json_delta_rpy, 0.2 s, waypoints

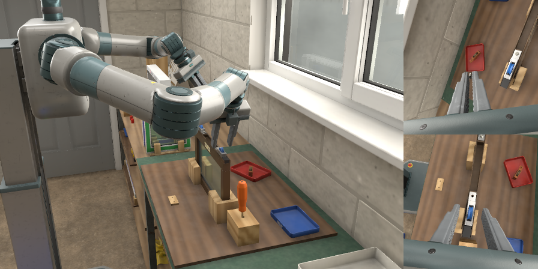R 543 -240 284, 1 43 -90, 100 0 1, 46. L 599 60 355, 52 -17 -84, -79 -46 -40, 8. Base. Camera 122 -1388 782, 27 89 -36, 95 -30 -1

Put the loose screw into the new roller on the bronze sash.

{"right": {"position": {"x": 1.1, "y": -18.7, "z": 13.2}, "rotation": {"roll": -3.3, "pitch": 0.0, "yaw": 7.7}}, "left": {"position": {"x": -2.1, "y": -9.7, "z": -2.7}, "rotation": {"roll": 0.3, "pitch": 0.0, "yaw": -0.3}, "grip": 0.00}, "base": {"forward": 0.4, "left": -0.3, "turn_left": 0.0}}
